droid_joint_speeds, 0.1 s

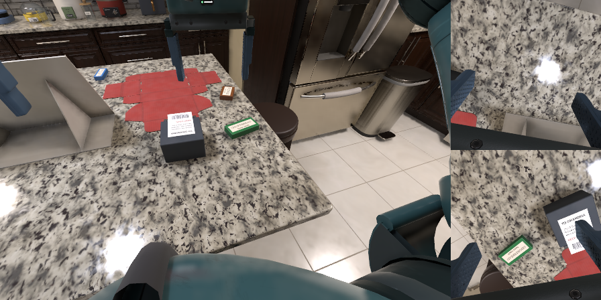R joints 121 28 -93 88 -64 103 -100, 446 -112 1196, 0 -2 -100, 30 95 -2, 107. L joints 118 47 -77 106 -60 115 -112, 365 202 1227, 0 0 -100, 0 100 0, 110. Torso joints 415. Base. Head -18 45. Camera 107 -26 1345, 67 -22 -71, -31 -95 0

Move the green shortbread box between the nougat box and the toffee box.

[-0.31, 0.16, -0.40, -0.03, -0.40, -0.43, 0.77, 0.05, -0.04, 0.02, -0.01, 0.07, -0.03, -0.05, 0.02, 0.00, 0.025, 0.000, 0.000, 0.00, 0.00, 0.00]
